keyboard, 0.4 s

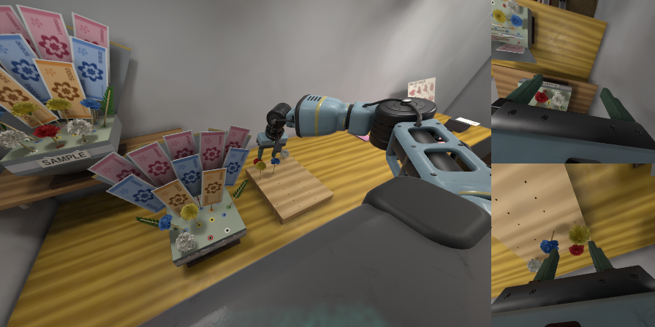R 93 452 567, -11 98 18, -96 -6 -28, 56. L -536 79 201, -1 100 0, -90 -1 -43, 110. Base. Head -26 41. Camera 650, 0 66 75, 100 0 0

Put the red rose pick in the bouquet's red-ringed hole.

R> a22 f40 w56 k1 e3 l3
